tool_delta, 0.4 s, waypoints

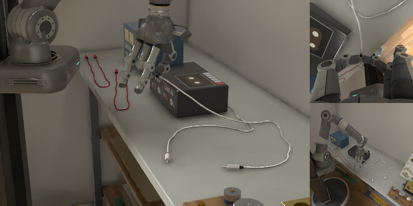R -4 436 1381, -7 100 4, -63 -2 -78, 4, tips 0 -16 157, 30 104 173, 0 12 160, -30 97 175. Base. Camera 571, 0 35 94, 100 1 0

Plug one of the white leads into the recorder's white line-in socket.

R489497504504495570496t500509495i500505497m500485491r500499501 B500500500
